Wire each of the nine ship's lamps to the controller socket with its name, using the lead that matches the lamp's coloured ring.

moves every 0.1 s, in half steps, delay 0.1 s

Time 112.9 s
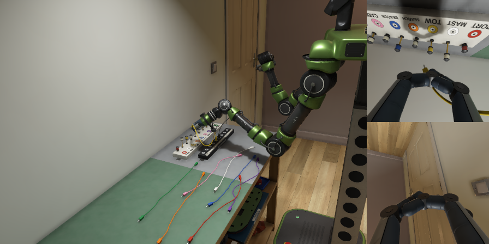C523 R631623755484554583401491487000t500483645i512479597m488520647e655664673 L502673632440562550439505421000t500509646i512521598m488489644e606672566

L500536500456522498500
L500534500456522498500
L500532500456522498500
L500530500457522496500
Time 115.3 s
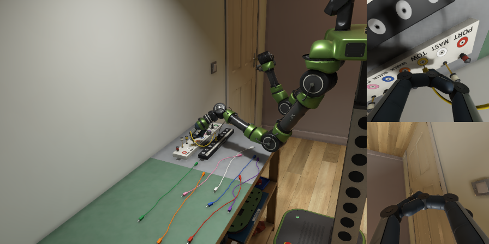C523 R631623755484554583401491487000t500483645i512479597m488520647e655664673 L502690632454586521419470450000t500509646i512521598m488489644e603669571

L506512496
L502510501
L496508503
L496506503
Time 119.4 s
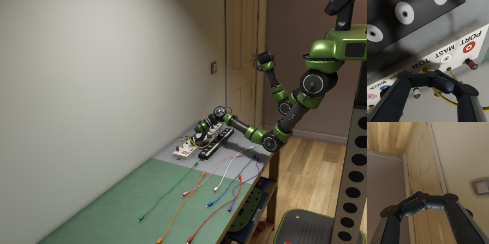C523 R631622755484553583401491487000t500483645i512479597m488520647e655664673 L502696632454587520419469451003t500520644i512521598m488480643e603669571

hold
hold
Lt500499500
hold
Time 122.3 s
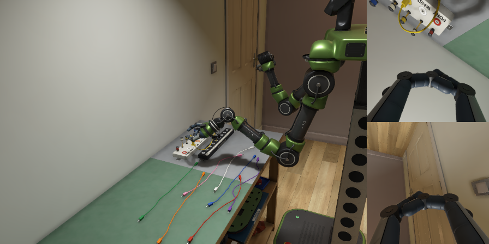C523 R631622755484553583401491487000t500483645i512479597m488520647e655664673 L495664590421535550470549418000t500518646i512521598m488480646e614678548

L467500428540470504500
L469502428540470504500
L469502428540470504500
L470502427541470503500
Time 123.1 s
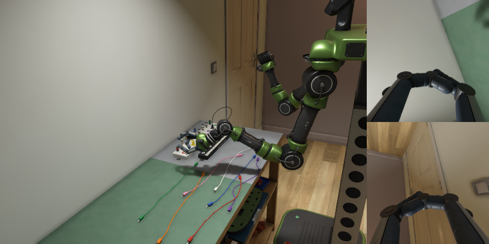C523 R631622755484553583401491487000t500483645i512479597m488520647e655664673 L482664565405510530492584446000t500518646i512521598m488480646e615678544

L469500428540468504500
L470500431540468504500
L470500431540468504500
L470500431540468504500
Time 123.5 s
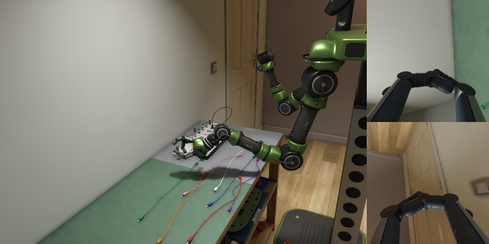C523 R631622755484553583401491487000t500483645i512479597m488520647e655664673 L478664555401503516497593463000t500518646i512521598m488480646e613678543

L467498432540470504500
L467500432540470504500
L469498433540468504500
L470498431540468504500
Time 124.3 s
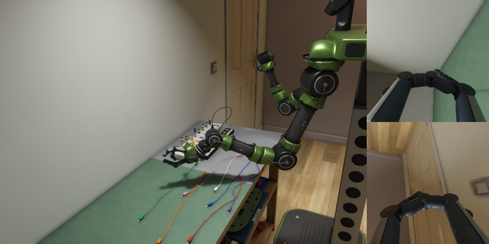C523 R631622755484553583401491487000t500483645i512479597m488520647e655664673 L466664532402499480497600508000t500518646i512521598m488480646e603675540

L469498433539468506500
L469500433539468506500
L469502433539468506500
L470514438540468504500
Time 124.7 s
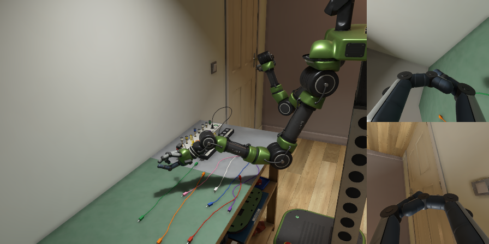C523 R631622755484553583401491487000t500483645i512479597m488520647e655664673 L461665521407502463491595529000t500518646i512521598m488480646e597672538

L474530445540470504500
L478542451539468506500
L479552456539468506500
L479554458539468506500
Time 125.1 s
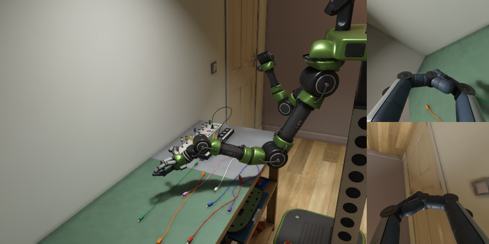C523 R631622755484553583401491487000t500483645i512479597m488520647e655664673 L457671512415510448481586547000t500518646i512521598m488480646e591670537

L479556461539468506500
L480554459539468506500
L482554460539468506500
L483552462539470506500
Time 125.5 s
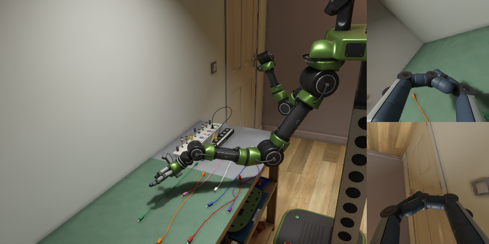C523 R631622755484553583401491487000t500483645i512479597m488520647e655664673 L453681505425520436468573560000t500518646i512521598m488480646e586667536

L485550468539470506500
L486544475539470506500
L489538481539468506500
L491532487539468506500
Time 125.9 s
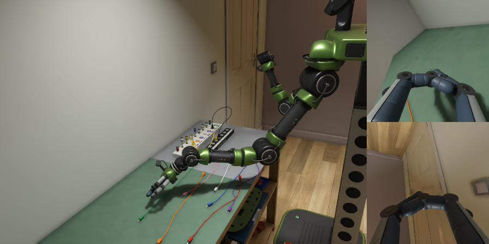C523 R631622755484553583401491487000t500483645i512479597m488520647e655664673 L451689500436533430454557568000t500518646i512521598m488480646e580663534

L494528490537470507500
L496518494527478504500
L499508497
hold
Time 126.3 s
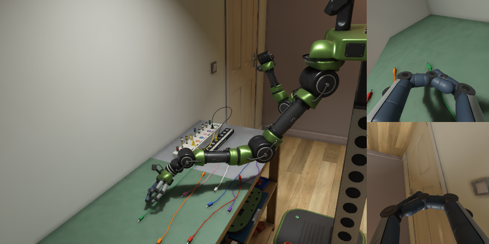C523 R631622755484553583401491487000t500483645i512479597m488520647e655664673 L450693498445543428443544569000t500518646i512521598m488480646e576660534

L502498501502500501500
hold
hold
hold
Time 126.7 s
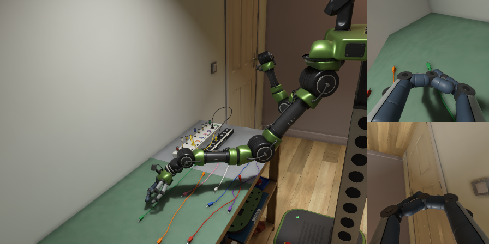C523 R631622755484553583401491487000t500483645i512479597m488520647e655664673 L450693498445543428443543570000t500518646i512521598m488480646e576660534

L503498499
hold
L504498500
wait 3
L501504498513490502500
L499508497522480504500
L499508497522482504500
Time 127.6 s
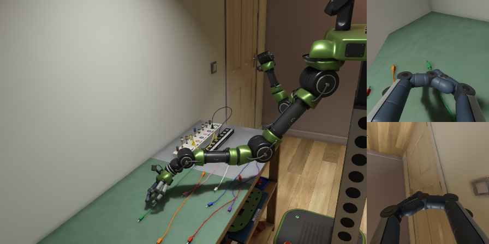C523 R631622755484553583401491487000t500483645i512479597m488520647e655664673 L450694498448547428440539569000t500518646i512521598m488480646e576659534

hold
hold
L503498499502498501500
hold
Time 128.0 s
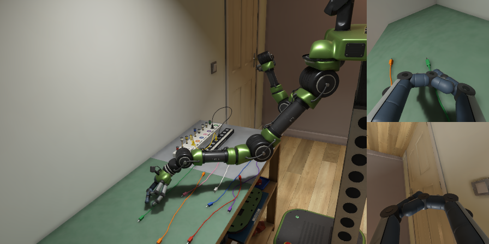C523 R631622755484553583401491487000t500483645i512479597m488520647e655664673 L449695498451550429436534569000t500518646i512521598m488480646e575658534

hold
hold
L481506470
L462516445
L455524433
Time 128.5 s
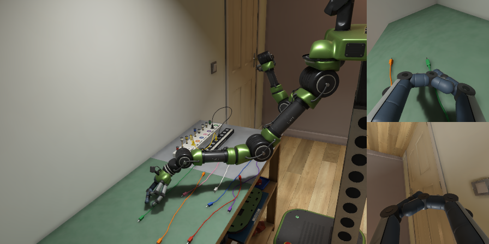C523 R631622755484553583401491487000t500483645i512479597m488520647e655664673 L448696496451550429436534568000t500518646i512521598m488480646e571655532

L463530444
L479530462
L490526479
L497522492
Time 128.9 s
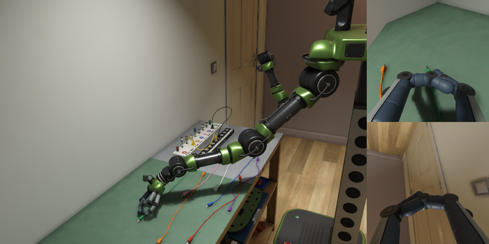C523 R631622754484553583401491487000t500483645i512479597m488520647e655664673 L442702487451550429436534568000t500518646i512521598m488480646e563646528

L501518498
hold
hold
hold
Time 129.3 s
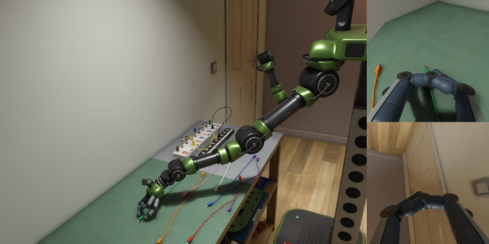C523 R631622755484553583401491487000t500483645i512479597m488520647e655664673 L441703487451550429435534568000t500516645i512521598m488480646e562644527

Lt500503501
hold
Lt500505502
Lt500502501m500514497
Lt500485497m500516495
L505506498t500482496m500516495
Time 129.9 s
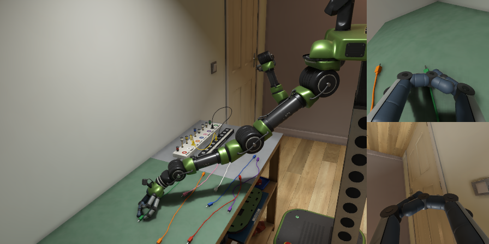C523 R631622755484553583401491487000t500483645i512479597m488520647e655664673 L441704487451550429435534568000t500514645i512521598m488490644e562644527

Lm500514494
Lm500516493
Lm500517492
hold
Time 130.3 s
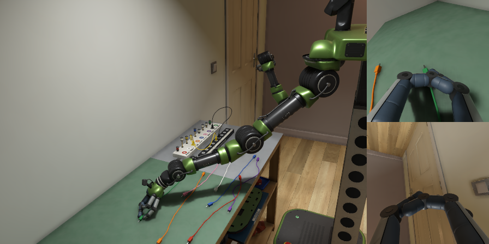C523 R631622755484553583401491487000t500483645i512479597m488520647e655664673 L441704487451550429436534568000t500509646i512521598m488489644e561644527

hold
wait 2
L505492498
L507478499
L508460497
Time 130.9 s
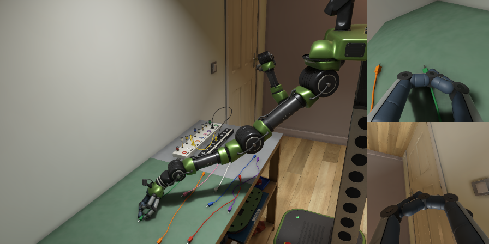C523 R631622755484553583401491487000t500483645i512479597m488520647e655664673 L441703486451550429436534568000t500509646i512521598m488489644e562645527

L508446497
L507456499
hold
hold
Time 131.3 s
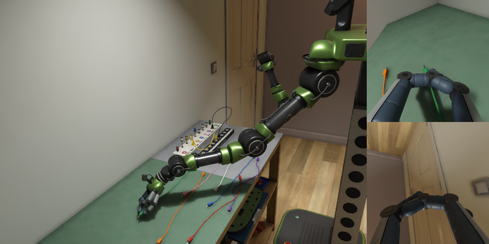C523 R631622755484553583401491487000t500483645i512479597m488520647e655664673 L442696486451550429436534568000t500509646i512521598m488489644e565648528

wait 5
L502496501
hold
hold
L506476501498502504500
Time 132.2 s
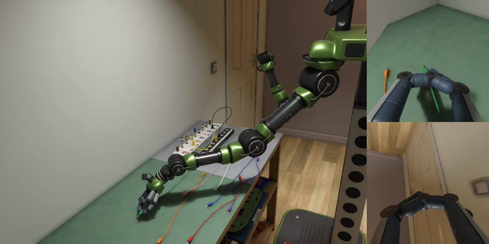C523 R631622754484553583401491487000t500483645i512479597m488520647e655664673 L442696486451550429436534568000t500509646i512521598m488489644e565648528

L509454500495502506500
L511426505488504510500
L508404511484506514500
L510386521479508519500
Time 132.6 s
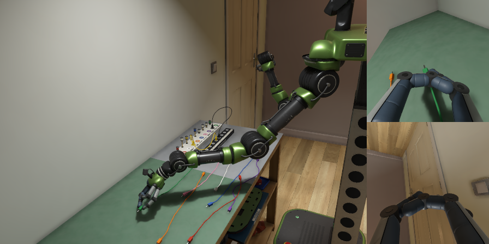C523 R631622754484553583401491487000t500483645i512479597m488520647e655664673 L443687487447544428435535568000t500509646i512521598m488489644e569653529

L511372528476508521500
L515364532473508522500
L520362532471508521500
L522362531469508522500
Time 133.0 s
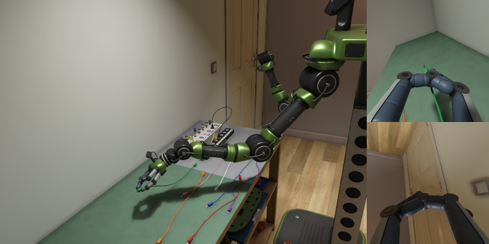C523 R631622755484553583401491487000t500483645i512479597m488520647e655664673 L444665492439527425435536566000t500509646i512521598m488489644e575658532

L524360532467506521500
L526362533467506521500
L528362534467504521500
L530364535465504521500
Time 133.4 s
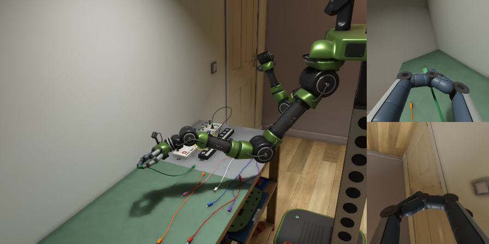C523 R631622755484553583401491487000t500483645i512479597m488520647e655664673 L448642497434506425433540562000t500509646i512521598m488489644e578661535

L531364536464502522500
L534364535464502522500
L538366537464500522500
L541368538464500522500
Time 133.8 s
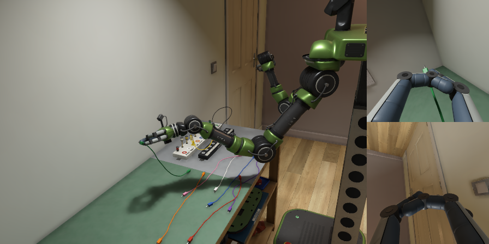C523 R631622755484553583401491487000t500483645i512479597m488520647e655664673 L453620503434483427428543555000t500509646i512521598m488489644e579662537

L546370538462498521500
L552374544462496521500
L557378546462496521500
L564390555462496521500
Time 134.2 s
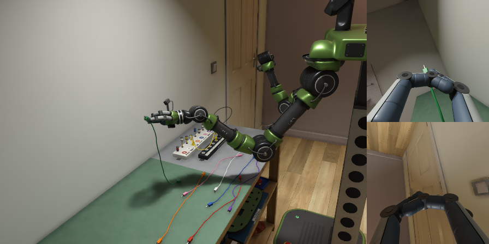C523 R631622755484553583401491487000t500483645i512479597m488520647e655664673 L461598510438460432422545544000t500509646i512521598m488489644e579662540

L570402562462496521500
L576420572463496520500
L581434579464496518500
L587450586463496515500
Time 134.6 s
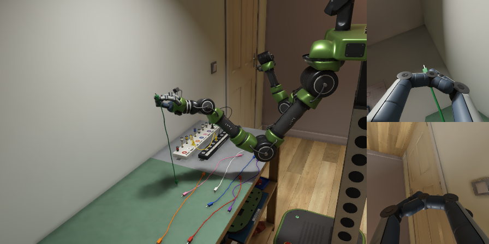C523 R631622755484553583401491487000t500483645i512479597m488520647e655664673 L472584521445441441417544533000t500509646i512521598m488489644e583665543

L591458590463496515500
L597466593463498515500
L600472595463498515500
L604478597464498513500
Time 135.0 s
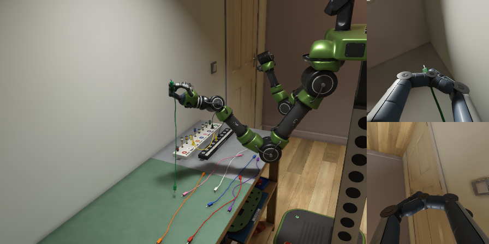C523 R631622755484553583401491487000t500483645i512479597m488520647e655664673 L490577539452424456412543522000t500509646i512521598m488489644e593670547

L604484597464498513500
L604490597465498512500
L604496597463498511500
L604498597464498509500
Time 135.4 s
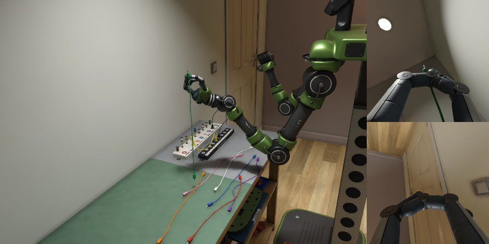C523 R631622755484553583401491487000t500483645i512479597m488520647e655664673 L504576554456415470410542514000t500509646i512521598m488489644e604675549

L606498597463500511500
L604498597463500511500
L604498597465500512500
L602498596465500512500
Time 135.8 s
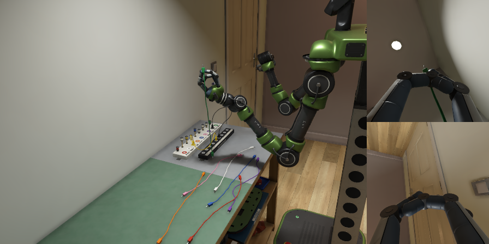C523 R631622755484553583401491487000t500483645i512479597m488520647e655664673 L521575571461409488408539505000t500509646i512521598m488489644e616678549

L604496597464502513500
L604496597462502513500
L604498597462500513500
L603502594462500513500
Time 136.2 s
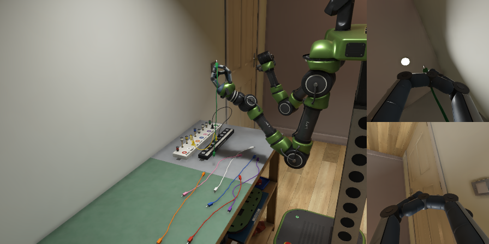C523 R631622755484554583401491487000t500483645i512479597m488520647e655664673 L538575587467406507406533498000t500509646i512521598m488489644e625680547

L599506592462498514500
L589516585461498512500
L578530577459494506500
L556550562458490499500
